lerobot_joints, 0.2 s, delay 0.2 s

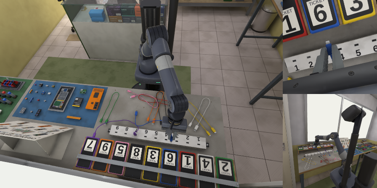R joints -21 44 57 -9 61 25, 656 194 140, 34 -2 -94, -2 -100 2, 12. Torso joints 463. Base. Camera 892 137 908, -52 -15 -84, -15 99 -8
{"j1.pos": -20.9, "j2.pos": 43.9, "j3.pos": 56.9, "j4.pos": -9.2, "j5.pos": 61.1, "j6.pos": 24.9, "grip.pos": 11, "t1.pos": 463.3, "forward.pos": 0.0, "left.pos": 0.0, "turn_left.pos": 0.0}

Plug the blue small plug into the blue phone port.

{"j1.pos": -20.2, "j2.pos": 48.3, "j3.pos": 54.1, "j4.pos": -9.0, "j5.pos": 59.2, "j6.pos": 24.3, "grip.pos": 6, "t1.pos": 463.3, "forward.pos": 0.1, "left.pos": 0.0, "turn_left.pos": 0.0}
